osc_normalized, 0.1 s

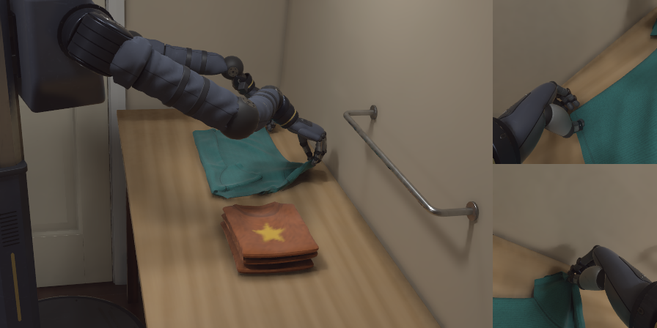R 689 -186 58, 15 -9 -98, 83 -52 18, 0, tips 16 43 125, 22 53 126, 4 50 127, -12 47 122, -28 49 109. L 723 118 20, 3 -1 -100, -93 37 -4, 28, tips 15 -25 124, 21 -68 126, 4 -68 125, -13 -69 122, -28 -71 109. Camera -372 -1442 864, 49 74 -46, 85 -52 7

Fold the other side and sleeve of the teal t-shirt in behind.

[0.000, 0.000, 0.000, 0.000, 0.000, 0.000, 1.00, 0.000, 0.000, 0.000, 0.000, 0.000, 0.000, 0.000, 0.000, 0.000, 0.000, 0.000, 0.000, 0.000, 0.000, 0.000, 0.000, -0.001, -0.012, 0.000, 0.000, 0.000, 0.42, 0.000, 0.000, 0.000, 0.000, 0.000, 0.000, 0.000, 0.000, 0.000, 0.000, 0.000, 0.000, 0.000, 0.000, 0.000]
